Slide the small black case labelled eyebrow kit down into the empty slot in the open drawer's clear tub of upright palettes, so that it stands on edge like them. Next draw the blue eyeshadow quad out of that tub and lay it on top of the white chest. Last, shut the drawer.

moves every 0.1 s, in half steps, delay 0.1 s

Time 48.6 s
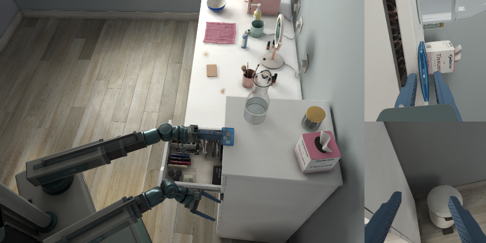C556 R514828352576563482464517408068e445789351 L524789421599500488500400500023e438789421

L476496502
L474494503499500498500
L480490502500500496500
L491480500500500491500
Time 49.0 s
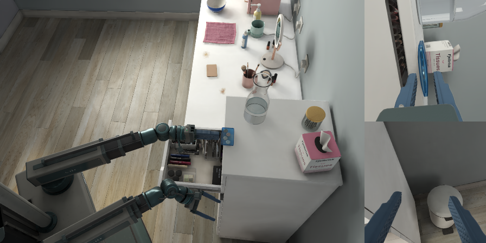C556 R514828352576563482464517408068e445789351 L520789422599499488500400501023e435789422

L501472497499500489500
L514478497500500491500
L525488495500500496500
L534494495
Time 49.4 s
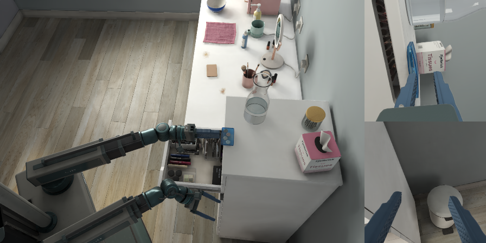C556 R514828352576563482464517408068e445789351 L522785422599494488494400501023e435789421

L541496495
L544496496
L541496495
L523496496
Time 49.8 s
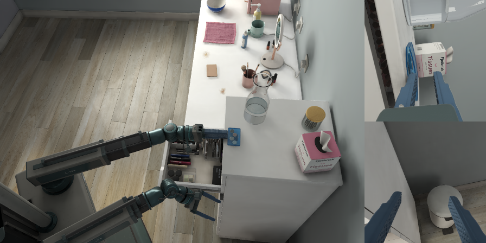C556 R514828352576563482464517408068e445789351 L531785421599493488493400501023e443789421

hold
hold
hold
L471496502
L443498505
